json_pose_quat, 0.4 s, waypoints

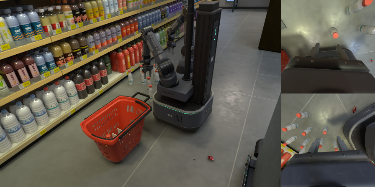R 321 -340 482, 0 -1 -100, -87 50 0, 58. L 406 -17 321, 0 1 -100, -23 -97 -1, 58. Base. Camera -654 1373 1198, 55 -65 -52, -79 -61 -8
{"right": {"position": [0.321, -0.340, 0.482], "rotation": [0.002, 0.500, -0.866, 0.003], "gripper": 0.058}, "left": {"position": [0.406, -0.017, 0.321], "rotation": [0.007, -0.993, 0.115, -0.002], "gripper": 0.058}, "base": [0.000, 0.000, 0.000]}

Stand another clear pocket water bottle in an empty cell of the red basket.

{"right": {"rotation": [0.003, 0.499, -0.866, 0.001]}, "left": {"position": [0.405, -0.055, 0.293], "rotation": [0.002, -0.985, 0.174, 0.002]}}
